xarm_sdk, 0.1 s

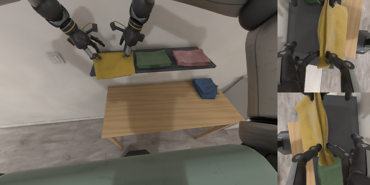R 618 19 492, 22 37 -90, 97 -4 22, 8, tips 0 -13 143, 23 78 145, 0 12 146, -23 84 143. L 614 159 490, 21 -37 -90, -98 -3 -21, 7, tips 0 11 143, 23 -78 145, 0 -14 146, -23 -78 145. Base. Head -6 52. Camera 131 -6 765, 61 -7 -79, -10 -99 0
right.set_servo_cartesian([618.3, 18.7, 492.4, 166.1, -21.9, 93.0])
right.set_gripper_position(53)
right.move_thumb(0.0, -13.1, 142.6)
right.move_index(23.0, 77.7, 144.9)
right.move_middle(0.0, 12.4, 146.2)
right.move_ring(-23.0, 83.9, 143.1)
left.set_servo_cartesian([613.7, 159.2, 490.3, -166.7, -21.9, -93.2])
left.set_gripper_position(45)
left.move_thumb(0.0, 10.7, 142.8)
left.move_index(23.0, -77.6, 145.0)
left.move_middle(0.0, -13.7, 146.4)
left.move_ring(-23.0, -77.9, 144.8)
base.move(0.0, 0.0, 0.0)
head.move(-6.0, 52.0)

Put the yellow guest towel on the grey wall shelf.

right.set_servo_cartesian([637.2, 17.8, 482.6, 164.5, -22.1, 92.1])
right.set_gripper_position(0)
right.move_thumb(0.0, 7.3, 131.9)
right.move_index(23.0, 77.5, 145.0)
right.move_middle(0.0, -22.9, 123.9)
right.move_ring(-23.0, 87.7, 140.8)
left.set_servo_cartesian([632.6, 159.4, 481.3, -165.1, -21.5, -92.8])
left.set_gripper_position(0)
left.move_thumb(0.0, -10.9, 131.2)
left.move_index(23.0, -78.1, 144.9)
left.move_middle(0.0, 22.5, 123.3)
left.move_ring(-23.0, -78.0, 144.7)
base.move(0.1, 0.0, 0.0)
head.move(-5.9, 51.9)
